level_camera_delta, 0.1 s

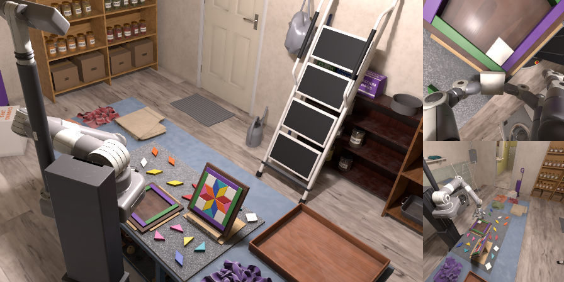R -368 1348 1482, -1 100 -6, -15 -6 -99, 41, tips 0 -35 158, 30 106 170, 0 29 160, -30 107 171. Base. Camera 1435, 3 57 82, 100 -6 0

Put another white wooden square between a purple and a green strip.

R543503466499523500485t500502500i500500500m500498499r500500500 B500500500
